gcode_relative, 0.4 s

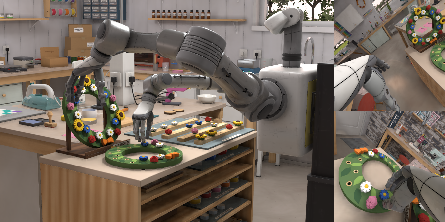R 647 29 919, 0 0 -100, -11 99 0, 33, tips 14 25 134, 25 75 135, 6 74 135, -11 45 62. L 523 497 1152, 0 0 -100, -100 0 0, 104, tips 9 10 133, 25 -112 135, 6 -113 135, -11 -113 131. Base. Camera -546 1704 1421, 53 -82 -19, -84 -54 1

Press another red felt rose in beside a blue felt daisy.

T1 G91 G1 X1.6 Y-44.3 Z28.0 A-0.1 B-0.1 C-3.2 S36.0
T1 M100 (index) -0.2 -1.6 0.0
T1 M100 (ring) 0.0 -1.0 5.4
